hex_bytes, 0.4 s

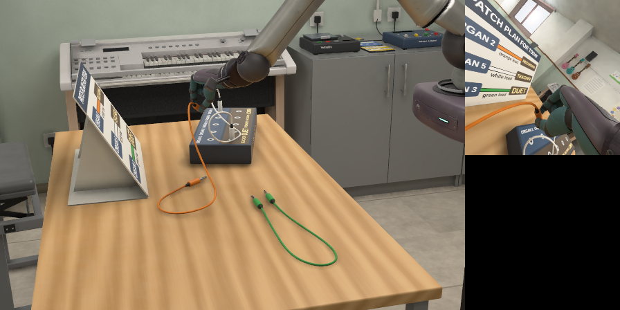R -99 432 1602, -26 87 41, -67 -47 58, 1, tips 15 36 124, 16 59 126, 7 45 62, -10 43 55, -22 42 50. Base. Camera 615, -1 34 94, 100 3 0

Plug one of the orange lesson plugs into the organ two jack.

5ADA0E8518A4BDCB84FFF800800800800800800800800800800800800800800800800800800
